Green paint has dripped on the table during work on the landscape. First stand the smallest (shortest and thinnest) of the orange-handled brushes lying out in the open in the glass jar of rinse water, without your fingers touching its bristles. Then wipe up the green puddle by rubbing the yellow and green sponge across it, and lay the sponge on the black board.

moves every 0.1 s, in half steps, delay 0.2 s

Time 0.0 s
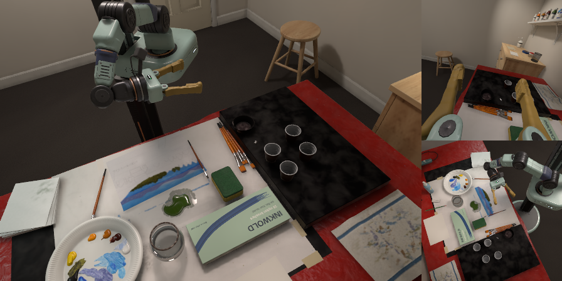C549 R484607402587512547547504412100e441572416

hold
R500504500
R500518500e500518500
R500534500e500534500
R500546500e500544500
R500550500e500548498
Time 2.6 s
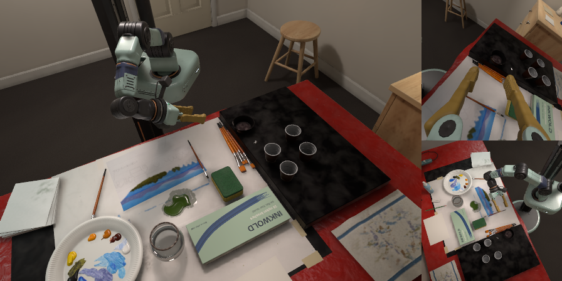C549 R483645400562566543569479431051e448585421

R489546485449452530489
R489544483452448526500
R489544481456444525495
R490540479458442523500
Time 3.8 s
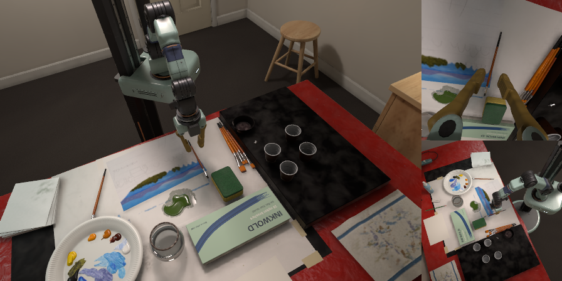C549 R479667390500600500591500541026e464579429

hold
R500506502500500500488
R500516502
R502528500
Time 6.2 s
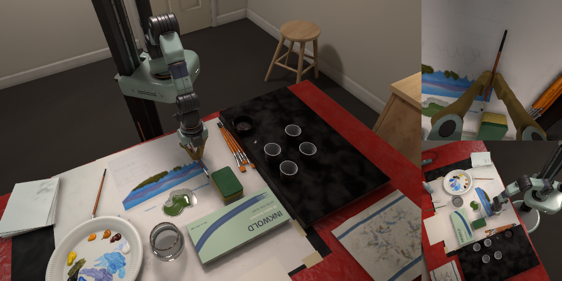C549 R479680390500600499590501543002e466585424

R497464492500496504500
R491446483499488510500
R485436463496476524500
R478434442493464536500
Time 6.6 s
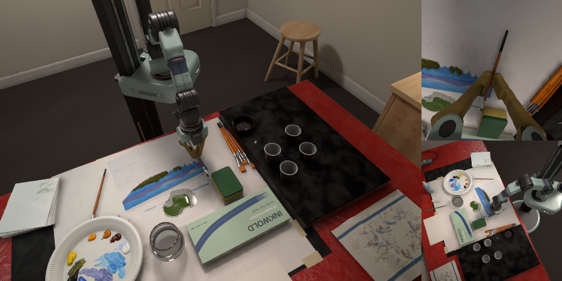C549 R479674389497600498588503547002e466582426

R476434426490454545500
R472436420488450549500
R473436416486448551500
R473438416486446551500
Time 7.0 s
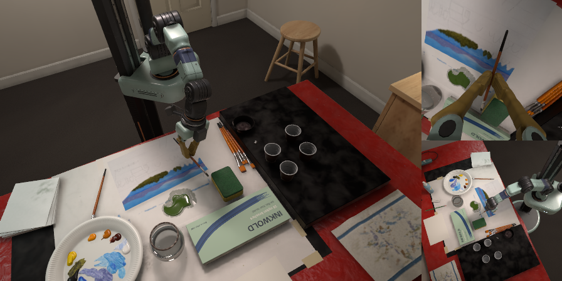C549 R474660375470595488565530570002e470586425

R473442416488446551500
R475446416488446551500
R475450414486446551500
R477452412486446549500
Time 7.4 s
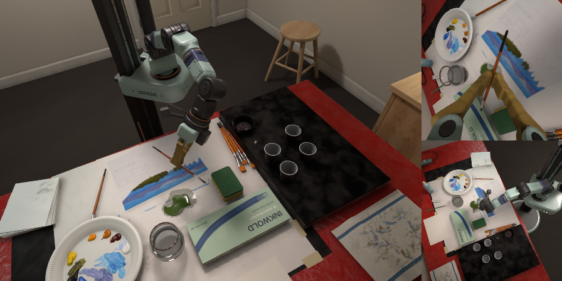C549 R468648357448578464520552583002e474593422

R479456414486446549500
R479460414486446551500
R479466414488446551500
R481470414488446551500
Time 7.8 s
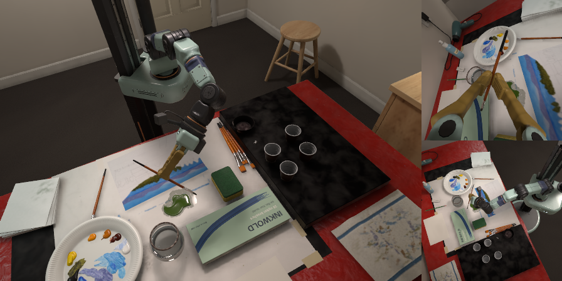C549 R462638337444550434463556574002e473595420

R483472416488446549500
R484476419488448547500
R486482425488450545500
R489486433491454539500
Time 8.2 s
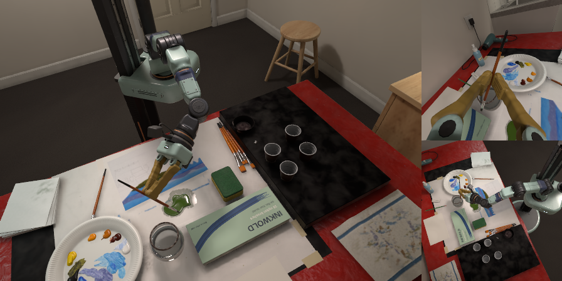C549 R458632320459526412422541548002e468597417

R494492451494466530500
R496496470496478520500
R497498486
R498498496500496504500
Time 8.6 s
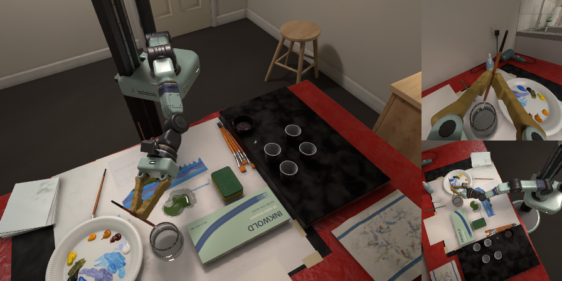C549 R457631311475516404408526528002e462602413

hold
hold
R502512500
R504526502
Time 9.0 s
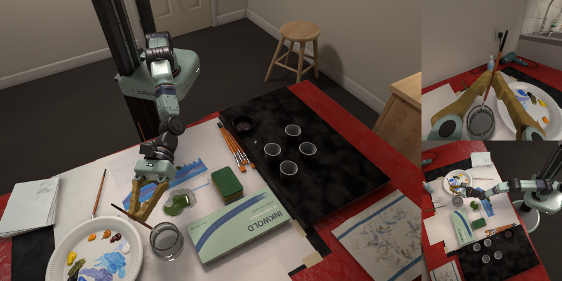C549 R457630311476515404407525528002e461602413

R506546504
R506564504
R508572505
R508568505
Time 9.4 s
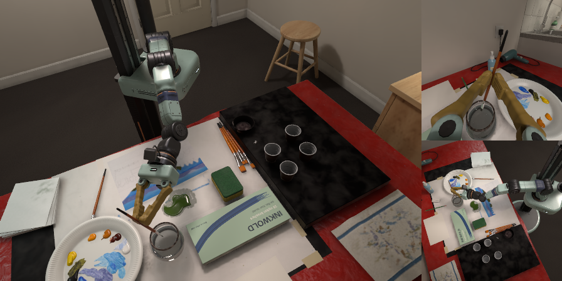C549 R458639311476515404407525528002e462607412

R506556504
R506544502
R504528502
R502516502500500500516
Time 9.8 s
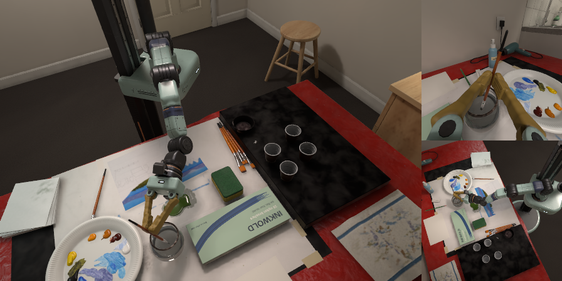C549 R459652312476515404407525528002e463617411

hold
hold
hold
hold
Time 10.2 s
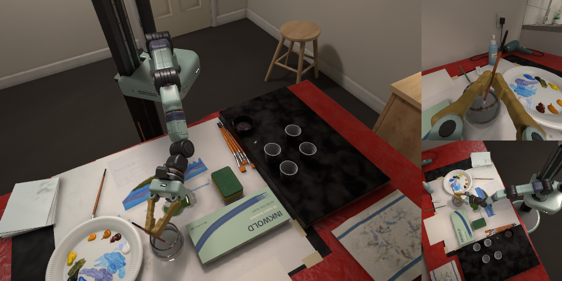C549 R459654312476515404407525528010e463618411

hold
hold
hold
hold
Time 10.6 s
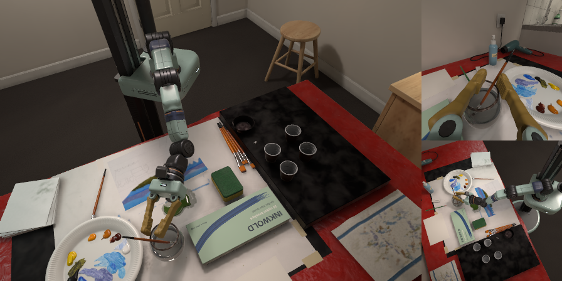C549 R459654312476515404407525528022e463618411

R502498506500500500504
R505492516500500500517
R511486533
R518482550502498500530
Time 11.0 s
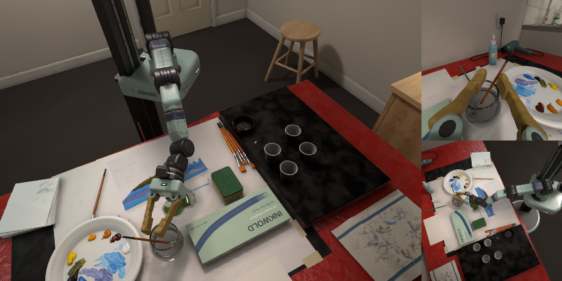C549 R460653315476515404407525528022e464616411

R531488561508492503500
R547496568515484507522
R565510571525476510500
R577520572533468513514
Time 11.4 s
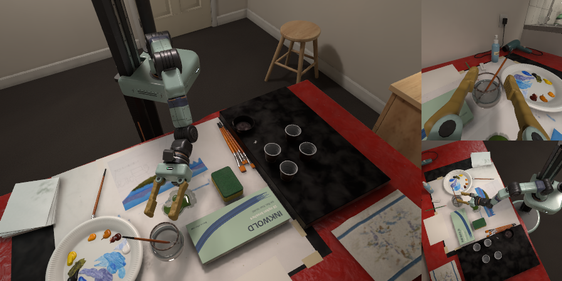C549 R468651328483522404404519521065e467601415

R580524575535466513500
R582526575535464513508
R584526577535464513500
R582526577537464515500
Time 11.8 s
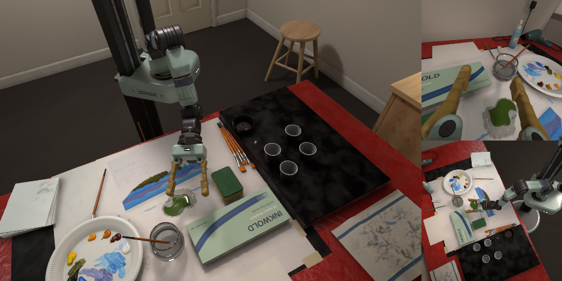C549 R485656344503545411400507500085e470589422

R578524574535464515500
R575522568533466513500
R558518553525474508500
R539512535518482503500
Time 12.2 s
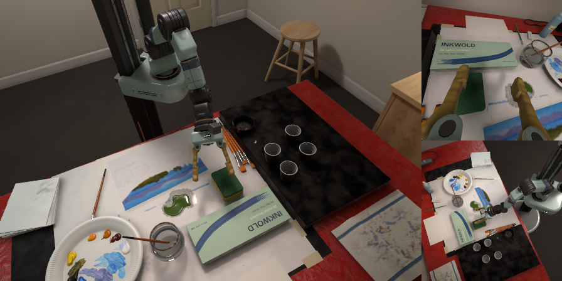C549 R501661359517565426403500478085e473583429

R519506518510490503500
R508502505
hold
hold
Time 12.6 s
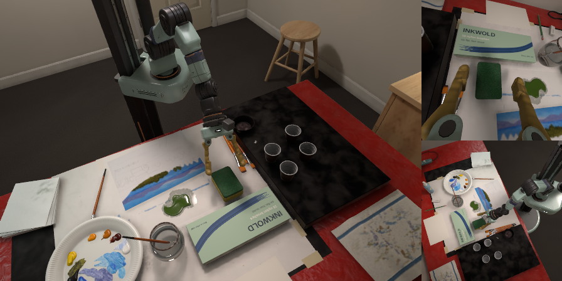C549 R504662362520569431404500472085e474582430

R500510498
R500522496
R500538494500498500500
R500550494
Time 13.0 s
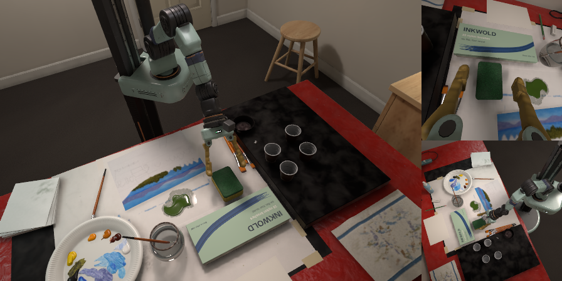C549 R504665362520569431404500472085e474584429

R501550492500498498500
R502544494
R502530496500498500500
R500518498
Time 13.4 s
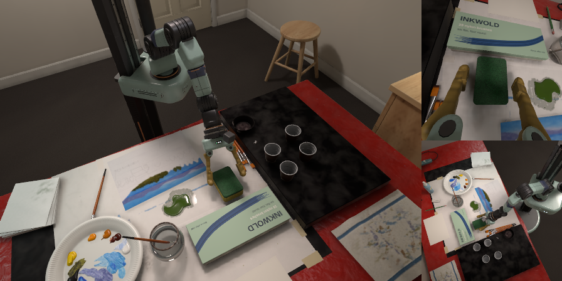C549 R504674360521569431404500471085e476591425

hold
hold
R500500500
R500500500500500500461
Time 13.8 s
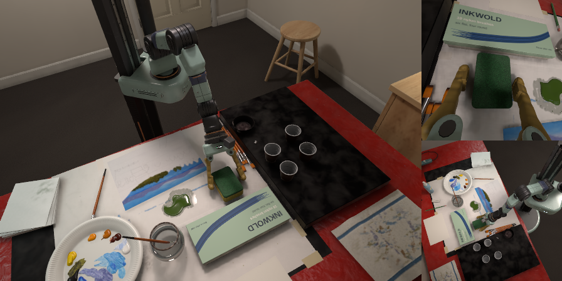C549 R504677360522569431405500470085e477593424

hold
hold
hold
hold
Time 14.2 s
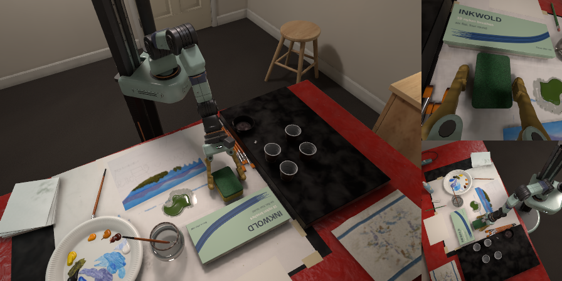C549 R505677360522569431405500470080e477593424

hold
hold
hold
R500502500500500500497
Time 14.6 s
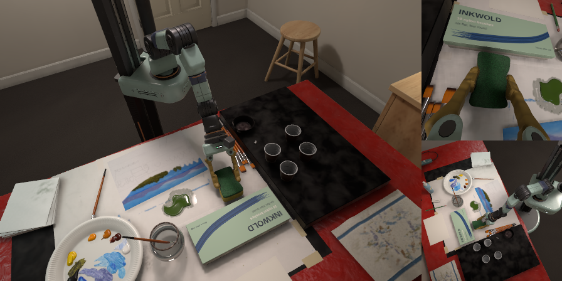C549 R504676360522569431405500470048e477593424

hold
hold
hold
hold
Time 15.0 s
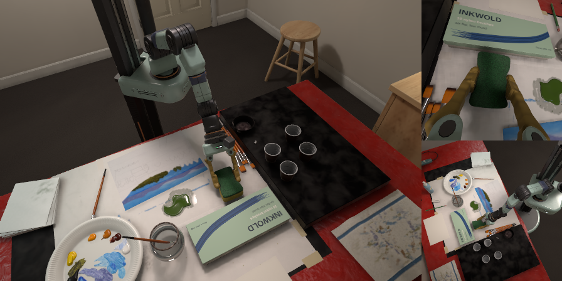C549 R504677360522569431405500470048e477593424

hold
R500492500
R498482498
R487472491500506500500
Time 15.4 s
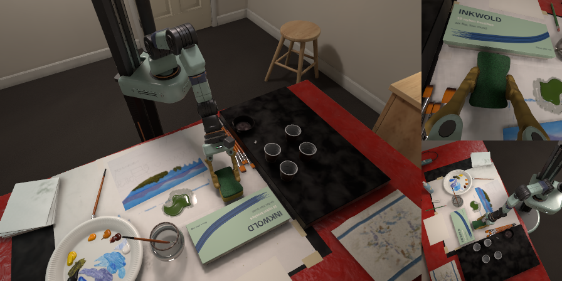C549 R504676360522569431405500470048e477592424

R469470484500512500500
R448480472500518500500
R429490462500524500500
R417498457500530500500
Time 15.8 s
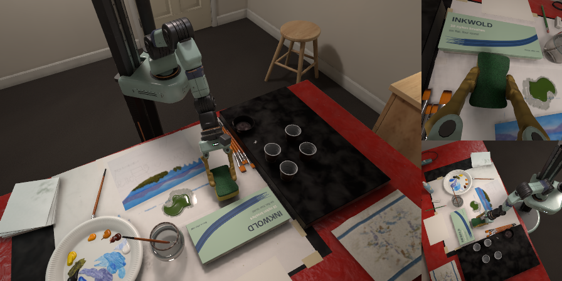C549 R496671356515569430402500479047e473589424

R413500457500532500500
R417500459500530502500
R423502462500528502500
R440502471500522502500
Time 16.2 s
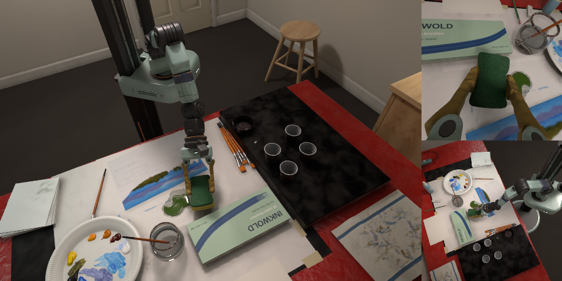C549 R481670348502570428400501498047e468590421

R461500481498516500500
R481500490
hold
R500500500500500502500
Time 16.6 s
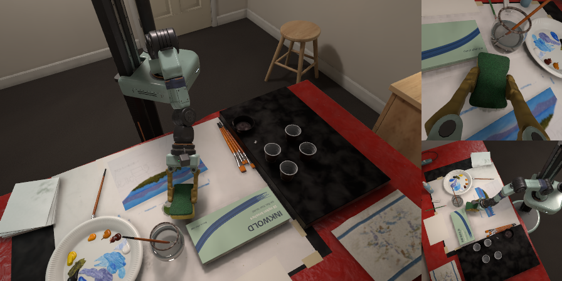C549 R472671343493569428400501510047e465592418

hold
hold
R500504500
R498510502
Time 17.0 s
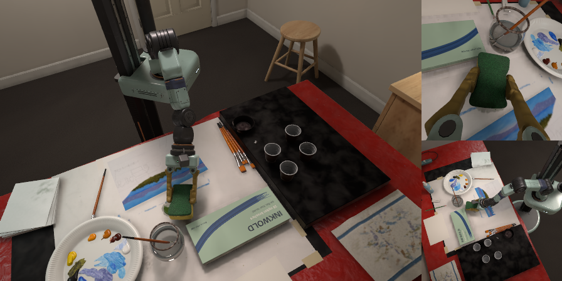C549 R472671343493569428400500510047e465593418

R498518504
R497524508
R499526508
R503522510
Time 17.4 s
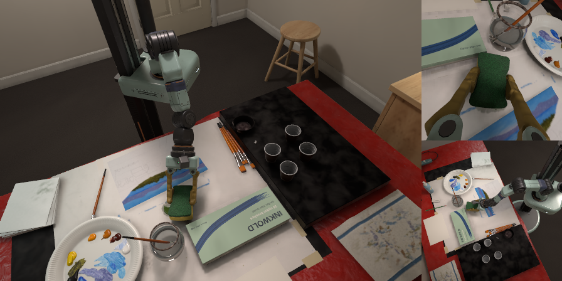C549 R471675344493569428400500510047e465594417

R509516511
R515510513
R519508514
R519504512
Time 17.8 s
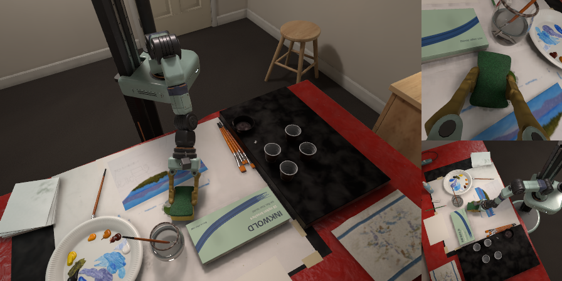C549 R473677346493569428400500510048e467596417

R508504505
R496504498
R487502491
R481500488
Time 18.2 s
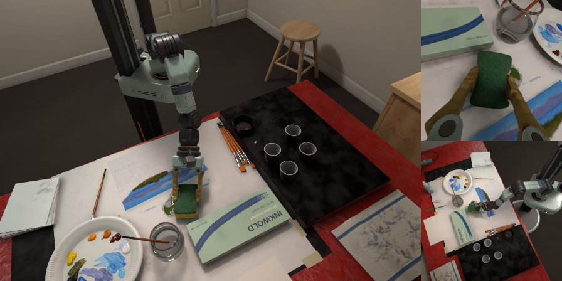C549 R474677347493569428400500510048e468596418

R479494488
R481486492
R474486496
R468490499
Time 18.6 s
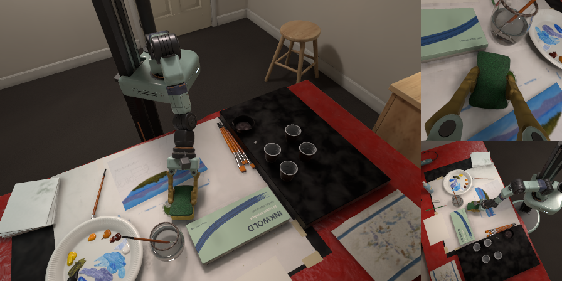C549 R470676345493569428400500510048e465595417

R466496501
R468504499
R482512501
R500516504
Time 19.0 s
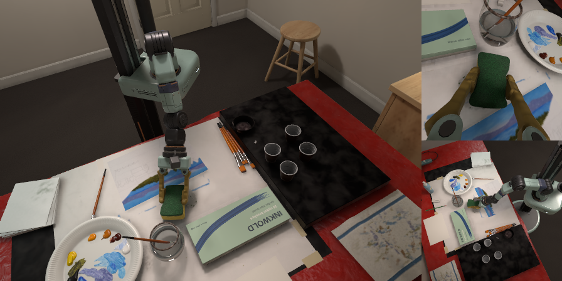C549 R463675345493569428400500510047e461593417

R520512506
R535510509
R545508510
R547506510
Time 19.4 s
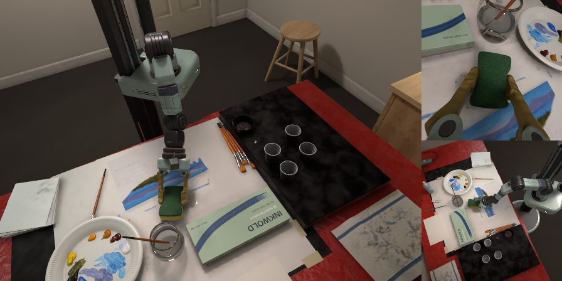C549 R466677346493569428401500510048e463595417

R534504507
hold
R488504497
R469504491
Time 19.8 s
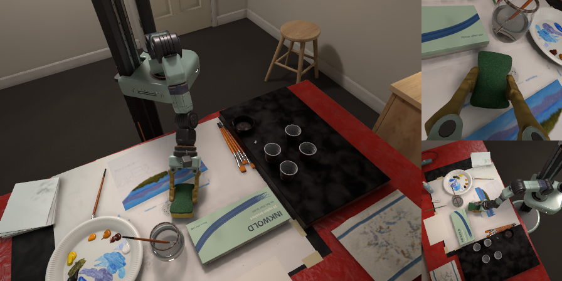C549 R472677347493569428400500510048e467595418

R459504491
R461504491
R480504496
R504502500
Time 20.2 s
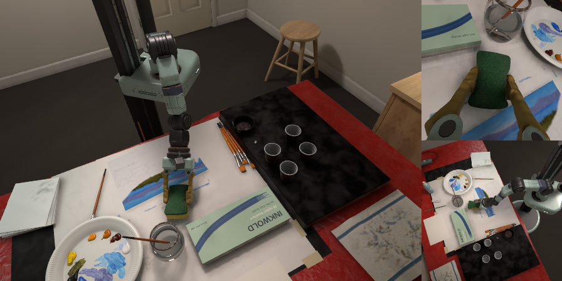C549 R466677346493569428400500509048e463595416

R528502506
R542504507
R542504507
R530504506
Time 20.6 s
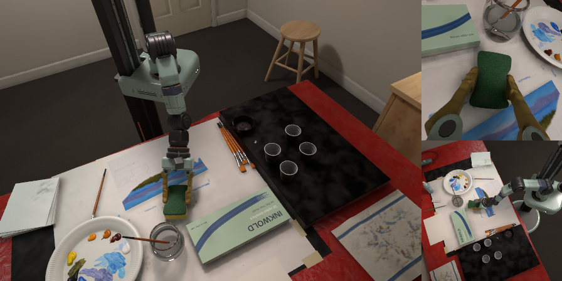C549 R469677346493569428401500510048e465595417

R504504500
R478504494
R463502491
R457502491
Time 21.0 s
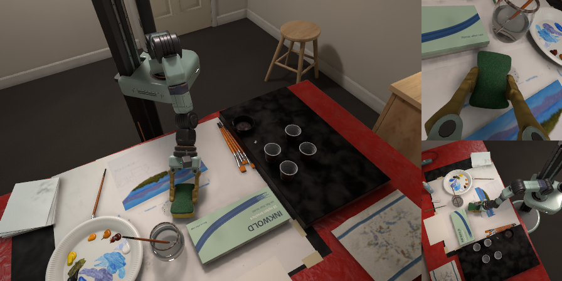C549 R470677347493569428400500510048e466595417

R468504493
R488504497
R516504503
R536504507
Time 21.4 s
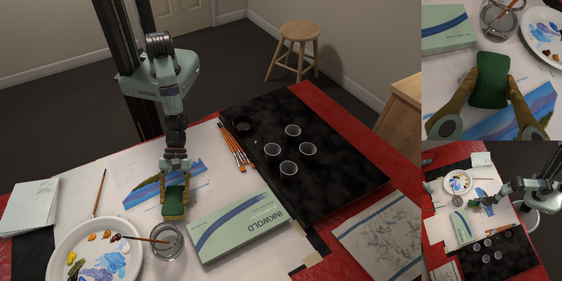C549 R465677345493569428400500510048e462595416

R545500510
R549496510
R545484512
R539472515500498500500
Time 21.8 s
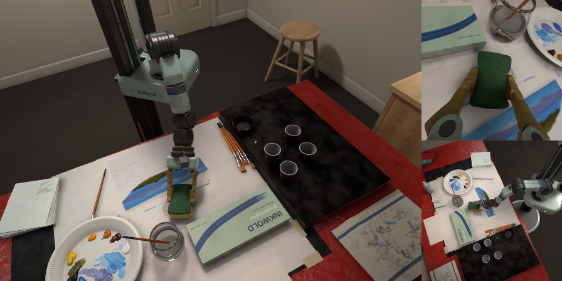C549 R474676348492569428401500510048e467595418

R542462521500492500500
R552460530500486500500
R561464537500482498500
R563468539500480498500
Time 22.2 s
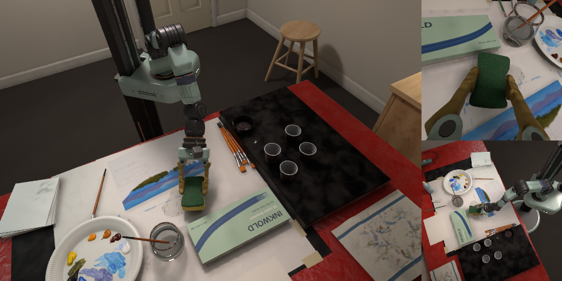C549 R484669353497569428400500503047e471589423

R552476530500484500500
R535484519502490500500
R517492509502494500500
hold
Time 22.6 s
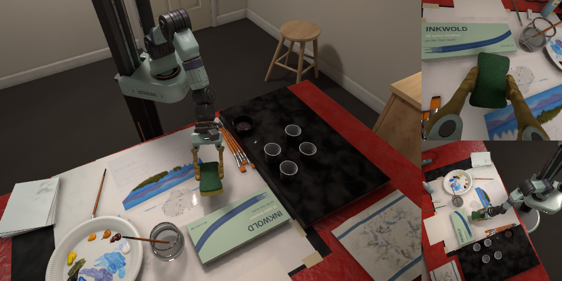C549 R493664359504569428400500494047e474584428

hold
hold
R490506495500502500500
R477514490500508500500
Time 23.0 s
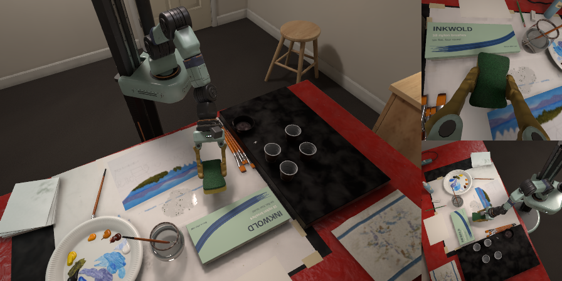C549 R494664359505570428400500493047e473584429

R459526481500514500500
R448534476500518500500
R444540475500518500500
R450540478498516500500
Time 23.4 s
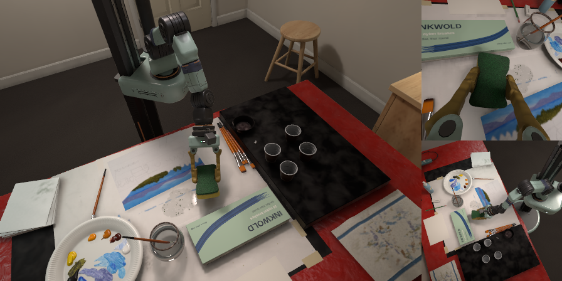C549 R485670355498570428400500503047e472587425

R459534483498510500500
R469528486500506500500
R467518483
R461510481
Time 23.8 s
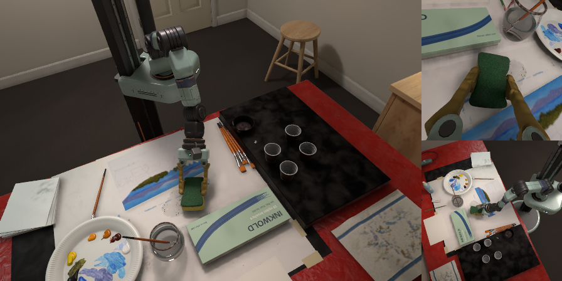C549 R477677351493569428401500510048e470593420

R456506474
R452506472
R450504472
R452504474
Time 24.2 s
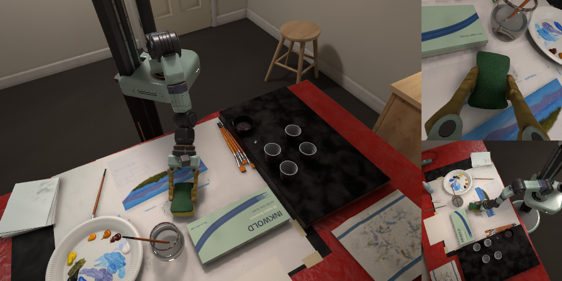C549 R469677346493569428401500510048e465595417

R464504479
R479504486
R502504500
R523504514
